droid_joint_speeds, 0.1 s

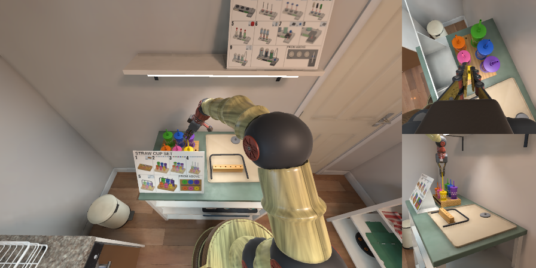R joints -17 2 39 81 30 45 -72, 608 282 286, 15 41 -90, 94 -34 0, 6. Torso joints 276. Base. Camera 56 195 916, 67 0 -74, 1 -100 0

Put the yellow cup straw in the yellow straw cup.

[0.00, 0.02, 0.04, 0.01, 0.04, -0.06, -0.05, 1.00, 0.000, 0.000, 0.000, 0.00]
